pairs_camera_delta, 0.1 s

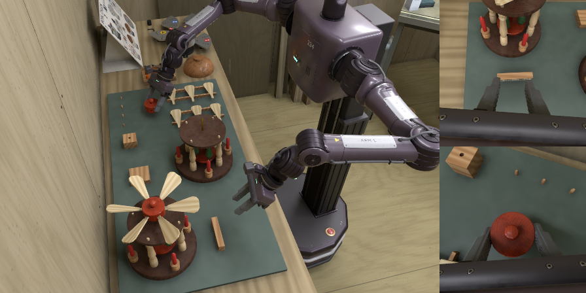R -281 -174 1638, -44 84 33, -65 -55 53, 61. L 53 165 1129, -61 59 53, -9 -72 69, 37. Base. Camera 1127, 0 -69 -72

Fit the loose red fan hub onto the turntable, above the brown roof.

R: position x=+26 y=+0 z=-44 rotation rx=+0.0 ry=-1.0 rz=-1.1 grip=-10 | L: position x=+0 y=+0 z=+0 | base forward=+0 left=+0 turn_left=+0.0
